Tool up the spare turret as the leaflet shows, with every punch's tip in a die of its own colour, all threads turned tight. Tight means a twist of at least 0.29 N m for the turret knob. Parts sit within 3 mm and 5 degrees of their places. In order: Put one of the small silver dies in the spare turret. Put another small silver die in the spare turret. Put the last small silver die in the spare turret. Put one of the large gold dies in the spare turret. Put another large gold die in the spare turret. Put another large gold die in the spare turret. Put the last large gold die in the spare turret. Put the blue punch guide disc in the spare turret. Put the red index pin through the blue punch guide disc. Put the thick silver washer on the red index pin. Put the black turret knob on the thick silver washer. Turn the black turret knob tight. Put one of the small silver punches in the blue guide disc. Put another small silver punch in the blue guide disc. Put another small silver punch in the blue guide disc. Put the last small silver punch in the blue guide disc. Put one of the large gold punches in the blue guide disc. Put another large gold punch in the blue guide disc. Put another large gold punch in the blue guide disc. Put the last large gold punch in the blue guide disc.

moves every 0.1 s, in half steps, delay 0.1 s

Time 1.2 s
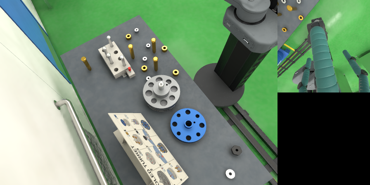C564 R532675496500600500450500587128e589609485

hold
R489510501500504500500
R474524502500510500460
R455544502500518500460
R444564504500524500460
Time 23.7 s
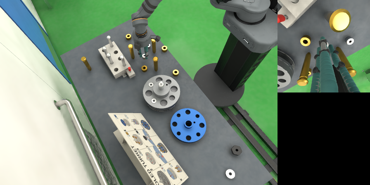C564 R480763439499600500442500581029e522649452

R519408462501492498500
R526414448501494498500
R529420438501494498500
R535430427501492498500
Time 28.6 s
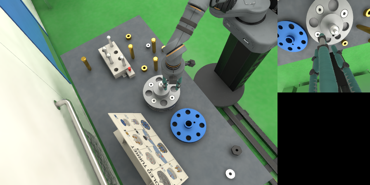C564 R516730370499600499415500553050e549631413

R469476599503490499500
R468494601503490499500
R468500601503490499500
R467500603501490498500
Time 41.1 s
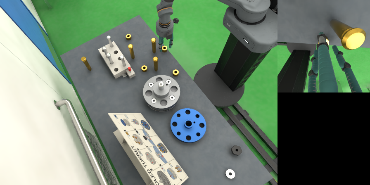C564 R513769458500600500402500518056e533640465

R500516500
hold
hold
R500500500500500500479
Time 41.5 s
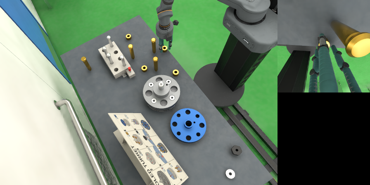C564 R512772458500600500402500518049e532643464

hold
hold
hold
hold
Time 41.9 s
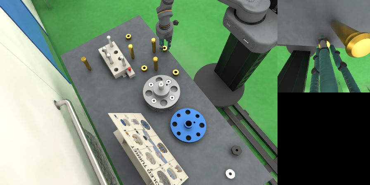C564 R512772458500600500402500518038e531643464

hold
hold
hold
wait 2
R500476500
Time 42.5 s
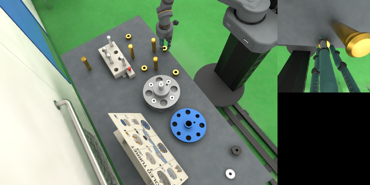C564 R512772458500600500402500518037e531643464

R499450497500502500500
R498424487500504500500
R496410473500506500500
R492410455500506500500
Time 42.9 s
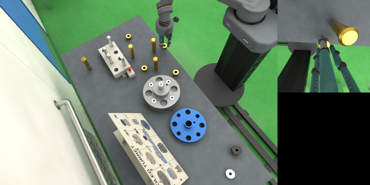C564 R512765458500600500402500519037e536636465

R489416439501506498500
R486428423501506498500
R483438412500508500500
R482450403500508500500
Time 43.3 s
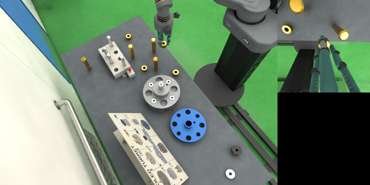C564 R510744445500600500403500524037e545625459

R483460401500506500500
R484470410500506500500
R485478419
R485486413499506502500
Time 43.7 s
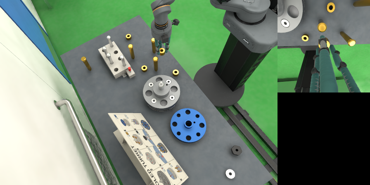C564 R507735425501600500404500529037e546624447

R485494402499506502500
R484510397500506500500
R483530406500506500500e476542435
R486554430499506502500
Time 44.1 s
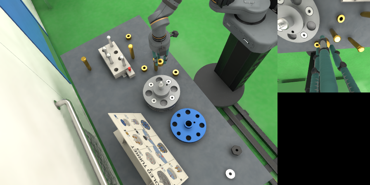C564 R504734407501600500405500533037e542628433

R492568455497506503500
R496566475
R499554489497502501500
R501530498
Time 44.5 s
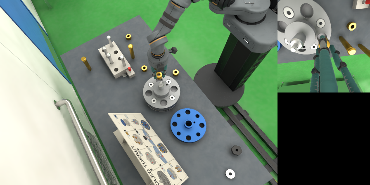C564 R502746393501600501407500537037e537638423

hold
R499498502
hold
hold
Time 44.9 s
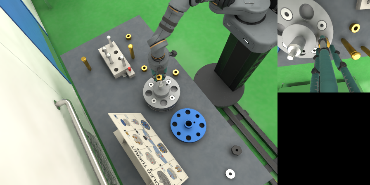C564 R502751393500600500407500538037e536640422

R501502498
R503504499
R501508498
R500512500500502500500
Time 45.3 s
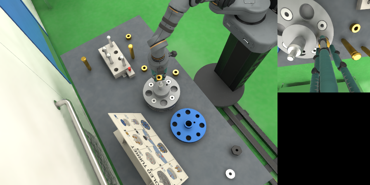C564 R502752392500600500407500538037e536640422

R500516500
R500518500
R500518500
R500514500
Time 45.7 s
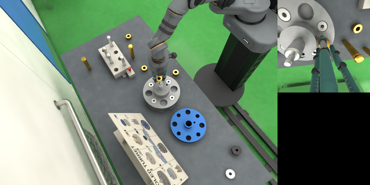C564 R502755392500600500408500538037e535642421

R500508500
hold
hold
R500498500500500500510
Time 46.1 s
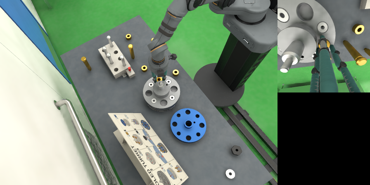C564 R502758392500600500408500538037e534644421

R500500500500500500507
hold
hold
R500496500
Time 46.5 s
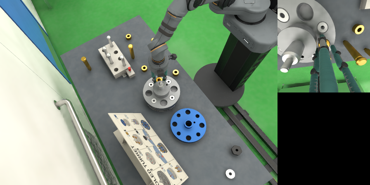C564 R502758392500600500408500538044e534644421

R499478502500502500500
R499456504500506500514
R492438512500512500500
R483432524500516500500
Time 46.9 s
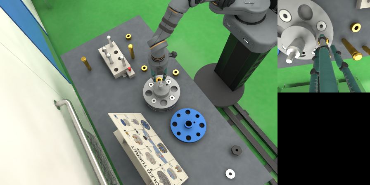C564 R501751393500600500409500541048e535641422

R466442543500518500500
R455458559501520498500
R451478564501520498500
R454496562502516501500
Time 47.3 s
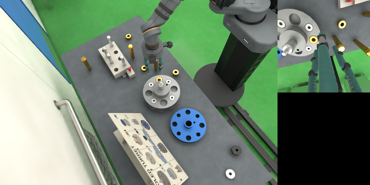C564 R495740401500600499415500552058e536635430

R454514562502516501500
R454530562500518500500
R456550555500520500500
R463568547500520500500
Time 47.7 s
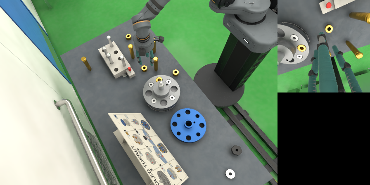C564 R484744416501600500423501564058e529638437

R476580532501520503500
R487580519501518503500
R495568509499514502500e482546504
R497552503499512502500
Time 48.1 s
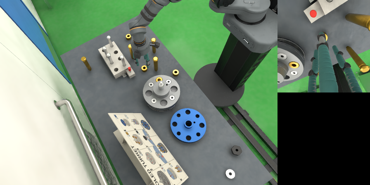C564 R479760422501600500433501574058e522649439

R499528502
R499508497
R501500498
hold
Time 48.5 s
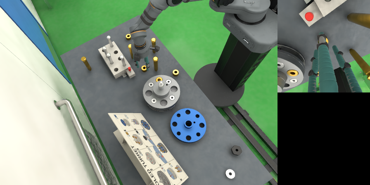C564 R479766423500600500436500577058e520654440

R500502500
R499514497
R499526496500500500491
R501530498
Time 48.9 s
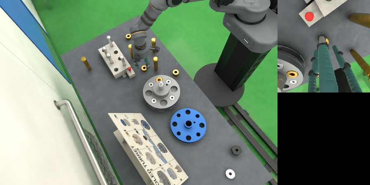C564 R479767422500600500436500577058e520655439

R502526501
R500516500
R500506500
hold
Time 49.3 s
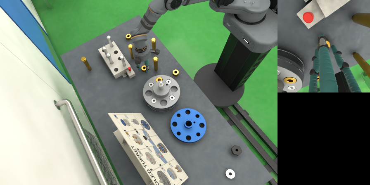C564 R479772422500600500436500577049e518658439

R500498500500500500479
hold
hold
hold
hold
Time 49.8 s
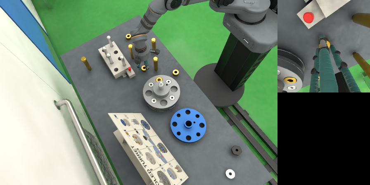C564 R479772422500600500436500577041e518658439

hold
hold
hold
hold
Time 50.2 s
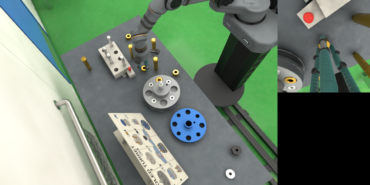C564 R479772422500600500436500577037e518658439

hold
R500476500
R500450494
R503428480
R507420460500502500500
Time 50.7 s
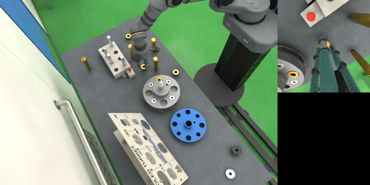C564 R479767422500600500436500577037e520654439

R510426434
R512442413
R512460403502502501500
R514474401
